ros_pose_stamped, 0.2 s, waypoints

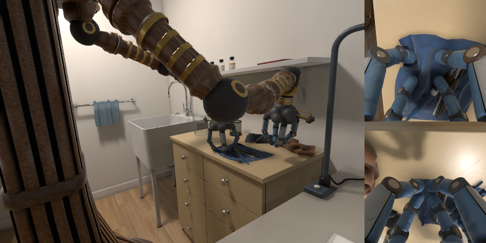R 735 -304 229, 7 21 -98, -70 70 10, 12, tips 0 -16 179, 16 0 179, 0 16 179, -16 0 179. L 632 -79 169, 11 1 -99, 60 79 8, 52, tips 0 36 179, 35 0 179, -1 -35 179, -37 0 179. Base. Camera 0 -781 494, 48 86 -18, 86 -50 -7
right_pose: {position: {x: 0.7354, y: -0.3040, z: 0.2292}, orientation: {x: -0.376, y: 0.920, z: 0.083, w: 0.073}}
right_gripper: {position: 0.0117}
right_thumb: {thumb_x: 0.0000, thumb_y: -0.0157, thumb_z: 0.1788}
right_index: {index_x: 0.0157, index_y: -0.0001, index_z: 0.1786}
right_middle: {middle_x: 0.0002, middle_y: 0.0156, middle_z: 0.1787}
right_ring: {ring_x: -0.0160, ring_y: 0.0001, ring_z: 0.1790}
left_pose: {position: {x: 0.6322, y: -0.0790, z: 0.1685}, orientation: {x: 0.320, y: 0.946, z: 0.024, w: 0.052}}
left_gripper: {position: 0.0518}
left_thumb: {thumb_x: 0.0000, thumb_y: 0.0365, thumb_z: 0.1787}
left_index: {index_x: 0.0352, index_y: 0.0004, index_z: 0.1790}
left_middle: {middle_x: -0.0006, middle_y: -0.0349, middle_z: 0.1793}
left_ring: {ring_x: -0.0370, ring_y: 0.0003, ring_z: 0.1786}
base: {forward: 0.0000, left: 0.0000, turn_left: 0.000}

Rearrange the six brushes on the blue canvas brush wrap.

right_pose: {position: {x: 0.7363, y: -0.3037, z: 0.2290}, orientation: {x: -0.376, y: 0.921, z: 0.080, w: 0.069}}
right_gripper: {position: 0.0127}
right_thumb: {thumb_x: 0.0000, thumb_y: -0.0166, thumb_z: 0.1792}
right_index: {index_x: 0.0173, index_y: -0.0001, index_z: 0.1786}
right_middle: {middle_x: 0.0003, middle_y: 0.0171, middle_z: 0.1787}
right_ring: {ring_x: -0.0174, ring_y: 0.0001, ring_z: 0.1790}
left_pose: {position: {x: 0.6322, y: -0.0790, z: 0.1685}, orientation: {x: 0.318, y: 0.946, z: 0.025, w: 0.055}}
left_gripper: {position: 0.0505}
left_thumb: {thumb_x: 0.0000, thumb_y: 0.0356, thumb_z: 0.1787}
left_index: {index_x: 0.0339, index_y: 0.0004, index_z: 0.1792}
left_middle: {middle_x: -0.0001, middle_y: -0.0327, middle_z: 0.1789}
left_ring: {ring_x: -0.0361, ring_y: 0.0003, ring_z: 0.1786}
base: {forward: 0.0006, left: -0.0001, turn_left: 0.000}
